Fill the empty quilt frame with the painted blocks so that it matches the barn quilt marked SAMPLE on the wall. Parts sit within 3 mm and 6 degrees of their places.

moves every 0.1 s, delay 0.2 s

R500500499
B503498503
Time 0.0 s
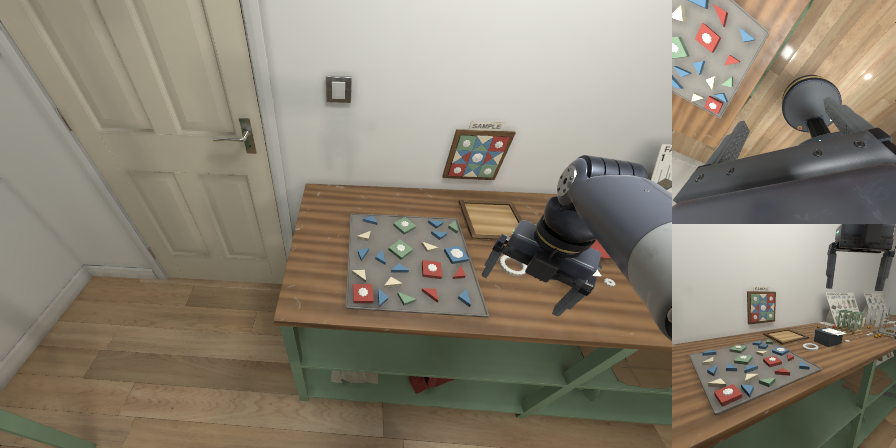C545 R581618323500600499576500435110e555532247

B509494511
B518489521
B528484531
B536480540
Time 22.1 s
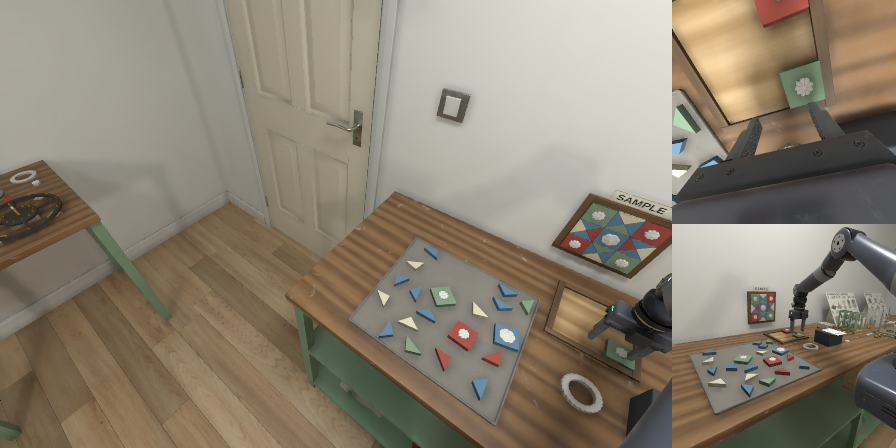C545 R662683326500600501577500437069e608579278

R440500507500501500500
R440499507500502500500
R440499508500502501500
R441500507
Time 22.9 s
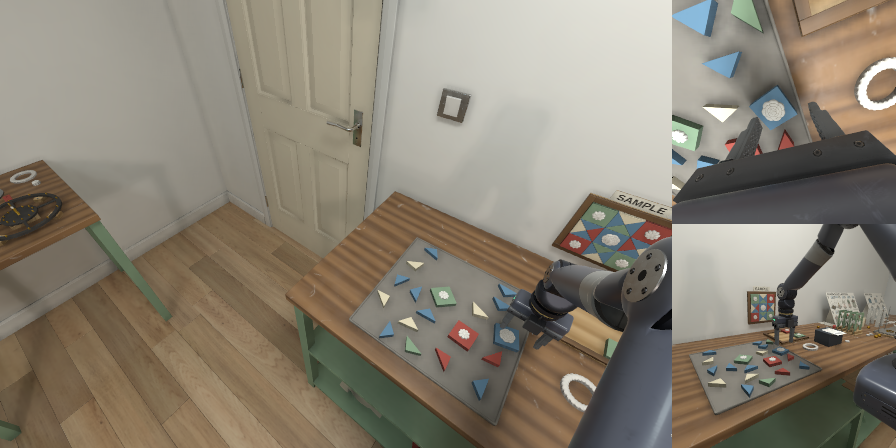C545 R610683333501600500574500433069e582560285

R454503506500501501500
R469504504
R484504501
R495502499
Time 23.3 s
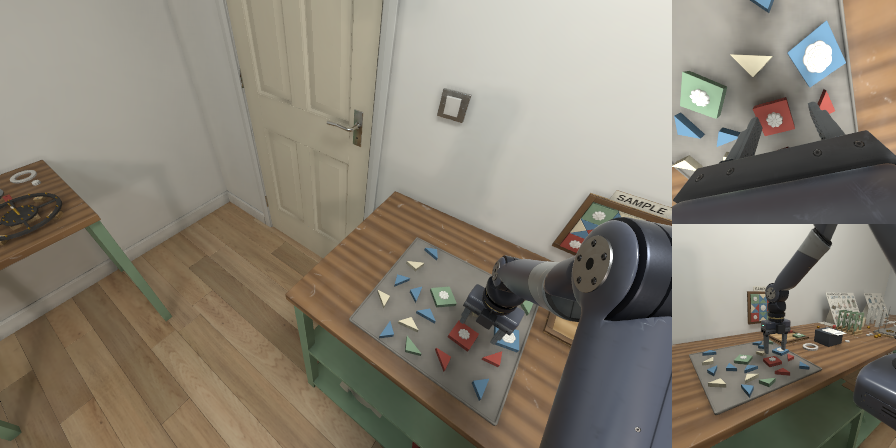C545 R586684337501600500573499431069e569558288

R499500499
hold
hold
hold
hold
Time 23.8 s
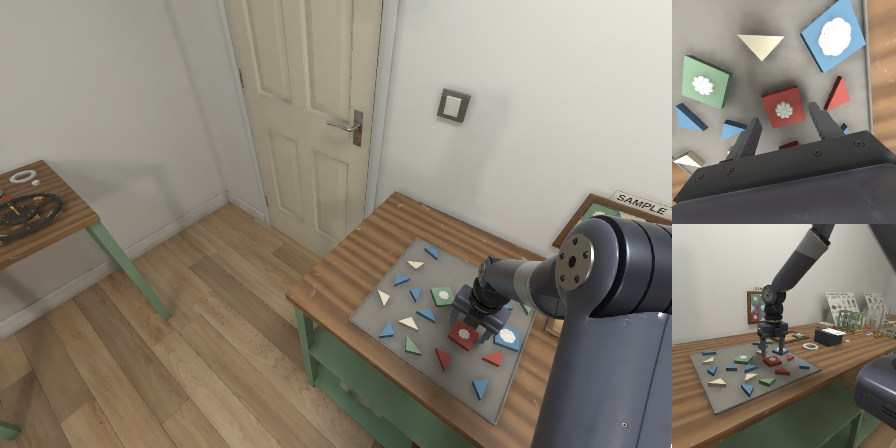C545 R582685337500600500573500431069e567558289

R501499498
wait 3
R501504499501501500500
R501509498
R500512498
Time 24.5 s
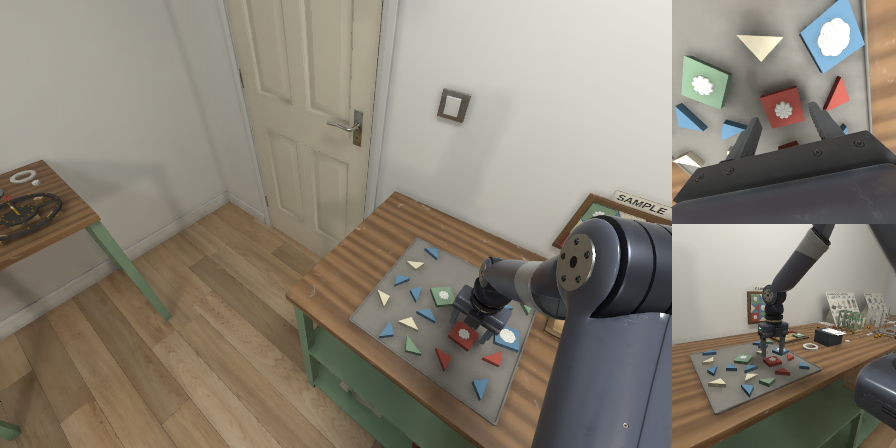C545 R582685337500600500573500431069e567558289

R500512499
R500509499
R500505499
hold
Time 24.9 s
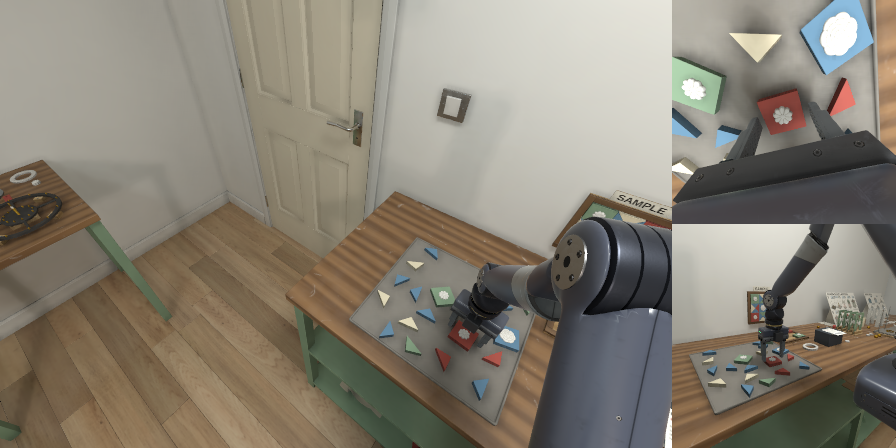C545 R583690337500600500572500431069e568561291

R500500499500500500483
hold
hold
hold
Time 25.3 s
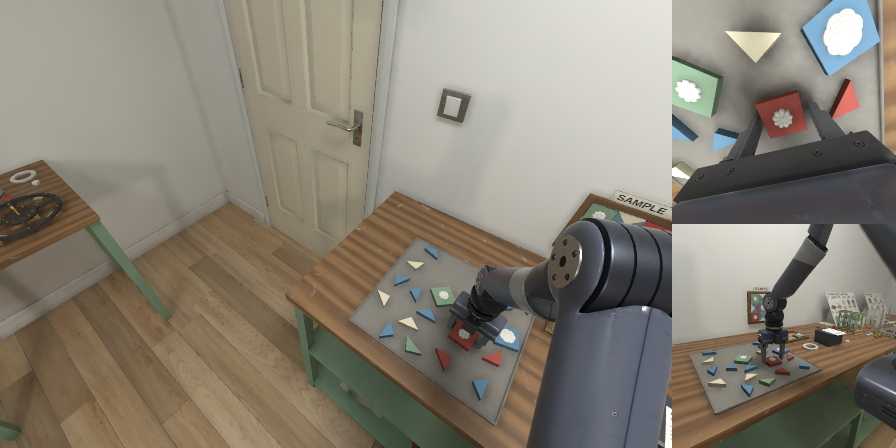C545 R583692337500600500572500431066e568562292

R500498499
R500494499500500500494
R501488499
R505480499
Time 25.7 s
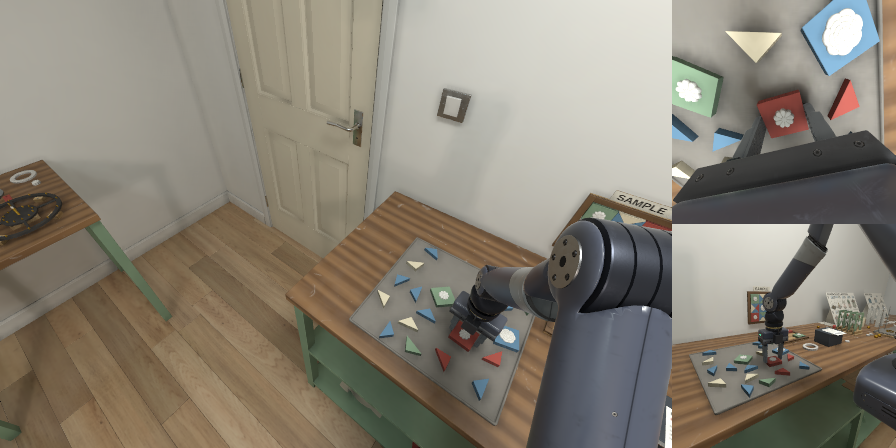C545 R582691337500600500572500431056e568562292

R513476499
R530484501500499500500
R546493503500498500500
R558498503500498500500
